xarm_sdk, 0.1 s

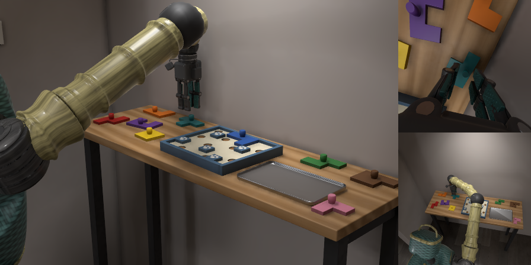R 898 29 70, 1 -1 -100, 100 -5 1, 32. Base. Camera -530 -1276 597, 71 63 -31, 66 -75 -1
arm.set_servo_cartesian([898.1, 28.6, 70.5, 179.5, 0.3, 87.4])
arm.set_gripper_position(246)
base.move(0.0, 0.0, 0.0)

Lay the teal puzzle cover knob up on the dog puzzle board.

arm.set_servo_cartesian([902.3, 23.7, 43.6, 179.6, 0.3, 87.3])
base.move(-0.1, 0.0, 0.0)
